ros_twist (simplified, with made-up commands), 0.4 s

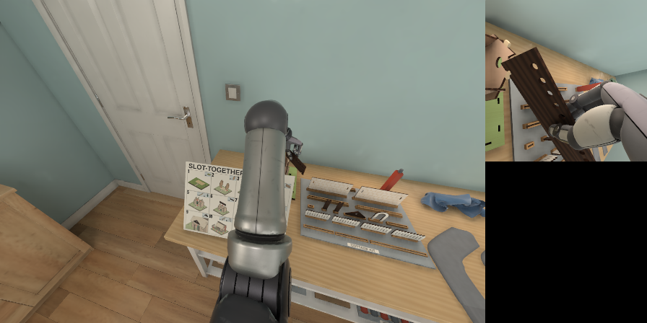R 9 -689 225, -16 21 -97, -82 -58 1, 0, tips 13 33 104, 20 45 106, 6 45 105, -9 36 47. Base. Head -75 40. Camera 72 -85 677, 20 -74 -64, -96 -27 0

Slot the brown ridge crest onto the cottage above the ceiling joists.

twist: {linear: {x: 0.075, y: -0.099, z: -0.004}, angular: {x: -0.04, y: 0.00, z: 0.69}}
gripper: {position: 0.000}
thumb: {thumb_x: 0.000, thumb_y: 0.000, thumb_z: 0.000}
index: {index_x: 0.000, index_y: 0.000, index_z: 0.000}
middle: {middle_x: 0.000, middle_y: 0.000, middle_z: 0.000}
ring: {ring_x: 0.000, ring_y: 0.000, ring_z: 0.000}
cmd_vel: {linear: {x: 0.000, y: 0.000}, angular: {z: 0.000}}
head: {pan: 0.00, tilt: 0.00}
